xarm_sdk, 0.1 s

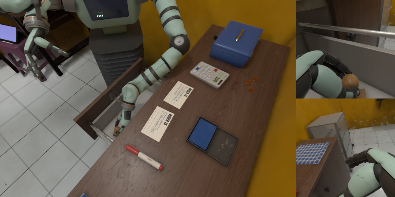R 518 -166 1009, 59 58 -56, 60 -78 -19, 81, tips 13 -10 103, 18 89 104, 3 90 105. L 602 -48 648, 11 -60 -79, -98 -17 0, 23, tips 13 -20 104, 18 -56 106, 4 -57 105. Camera 899 78 1313, -55 6 -83, 16 99 -4
right.set_servo_cartesian([517.9, -166.3, 1009.0, -161.4, -53.7, 22.2])
right.set_gripper_position(850)
right.move_thumb(12.6, -10.3, 103.3)
right.move_index(17.8, 89.0, 104.3)
right.move_middle(3.4, 89.6, 105.3)
left.set_servo_cartesian([602.2, -47.5, 647.6, -179.9, -37.6, -80.0])
left.set_gripper_position(248)
left.move_thumb(13.4, -20.2, 104.5)
left.move_index(17.7, -55.7, 105.6)
left.move_middle(3.5, -56.8, 105.1)

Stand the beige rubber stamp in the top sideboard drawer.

right.set_servo_cartesian([517.9, -166.3, 1008.9, -161.5, -53.7, 22.2])
left.set_servo_cartesian([602.2, -47.7, 641.9, -179.8, -37.6, -79.9])
left.set_gripper_position(94)
left.move_thumb(13.4, -24.2, 103.5)
left.move_index(17.7, -52.7, 104.6)
left.move_middle(3.6, -54.8, 104.1)
